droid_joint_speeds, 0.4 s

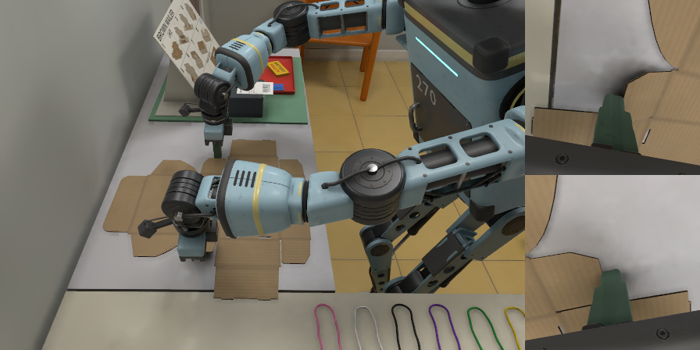R joints 99 27 -97 67 -96 75 -127, 591 -208 12, 0 -1 -100, -19 -98 1, 0. L joints 96 7 -78 28 84 -81 9, 660 154 38, -3 -15 -99, -17 -97 15, 0. Torso joints 454. Base. Camera 623 680 733, -13 -73 -67, -98 17 1

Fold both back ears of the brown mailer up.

[0.00, 0.00, 0.00, 0.00, 0.00, 0.00, 0.01, 1.00, 0.03, -0.04, 0.03, 0.11, 0.24, -0.01, 0.11, 1.00, 0.000, 0.000, 0.000, 0.000]
